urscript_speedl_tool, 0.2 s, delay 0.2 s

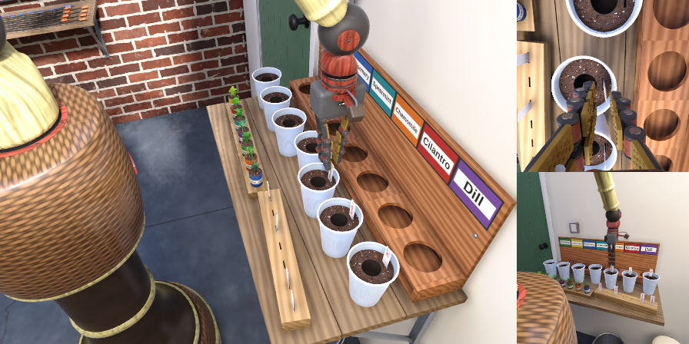R 122 552 600, 0 100 0, 96 0 28, 16. Base. Camera 722, -4 70 71, 100 6 0

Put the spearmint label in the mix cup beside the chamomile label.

speedl(in_tool([-0.154, -0.112, 0.027, -0.01, -0.01, 0.10]), a=5)
rq_move(224)
set_base([0.000, 0.000, 0.00])
